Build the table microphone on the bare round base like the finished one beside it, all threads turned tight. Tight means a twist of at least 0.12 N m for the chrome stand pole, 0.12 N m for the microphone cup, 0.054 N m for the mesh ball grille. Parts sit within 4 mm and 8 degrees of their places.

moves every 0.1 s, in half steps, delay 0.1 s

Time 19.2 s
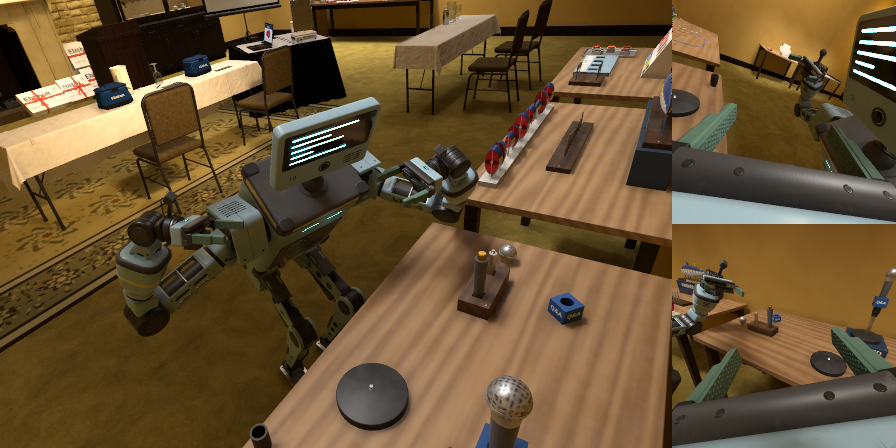C532 R427633462599507487489470405110e345701473 L521637501413508452452479585110e578695572

hold
R500498500 L500496500
R499490502e501492498 L499490502e499488502
R499480502e503482499 L498480503e497478505
R499470502e502472501 L499470502e494468506
R499464502e501466503 L499464502e492460507
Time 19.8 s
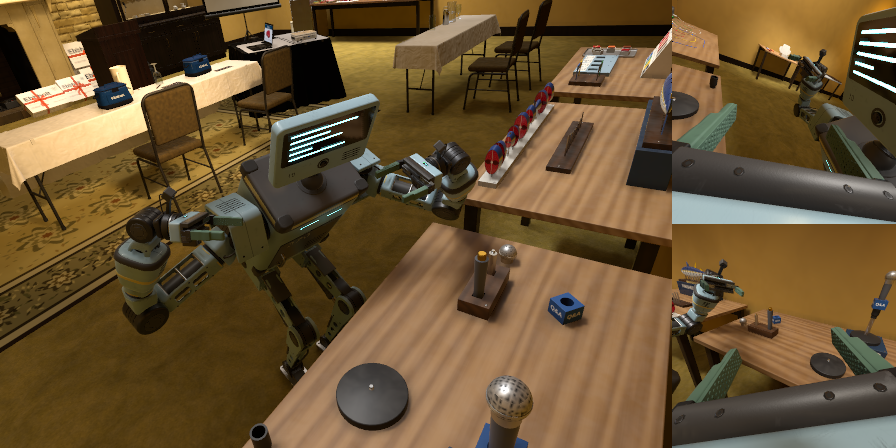C532 R426629462599507487489470405110e345696473 L521632502413508452452479585110e577690573

R499456502e498458503 L497456501498500499500e492452507
R497450501498500499500e496450502 L500450500e493446505
R498450499e496450502 L501450498e494448503
R500452500e497452501 L500452500e494450503
R500456500e497456501 L500458500e494454503
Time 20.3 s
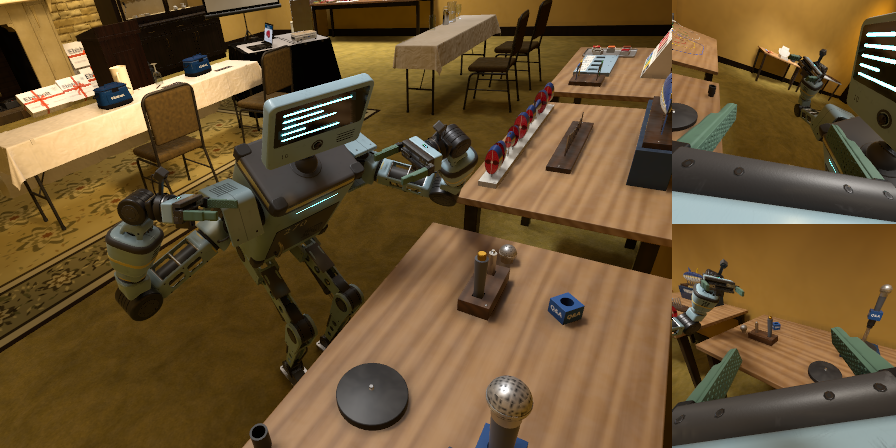C532 R426614462599507487489470405110e344683474 L521618502413508452452480585110e575676574

R500462500e498462503 L500464500e494460503
R501464498e498462503 L500462500e494460503
R501460498e498458503 L500458500e494456503
R500458500e497456501 L500458500e495454504
R500460500e499460502 L501460498e496458502
